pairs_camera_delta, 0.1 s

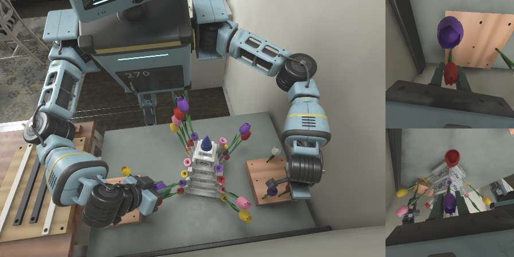R -94 188 592, 50 9 86, -78 -39 49, 27. L 360 219 672, 27 53 80, 6 -84 53, 27. Base. Camera 853, -3 -53 -85

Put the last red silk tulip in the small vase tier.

R: position x=+0 y=+0 z=+0 grip=-1 | L: position x=+0 y=+0 z=+0 rotation rx=+0.4 ry=+0.0 rz=+0.0 grip=-1 | base forward=+0 left=+0 turn_left=+0.0
